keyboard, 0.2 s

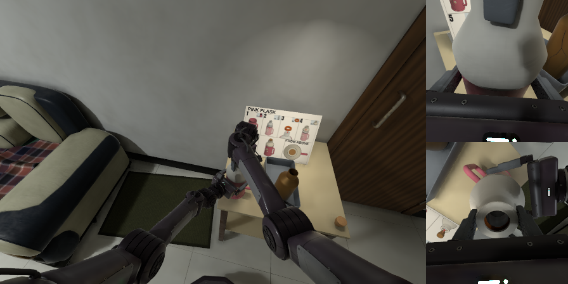R 120 664 459, 0 100 0, -83 0 -56, 62. L 115 765 457, 68 31 66, 70 0 -72, 105. Base. Camera 904, 0 74 67, 100 0 0

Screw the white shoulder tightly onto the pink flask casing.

R> f1 e13 z15 L> x11
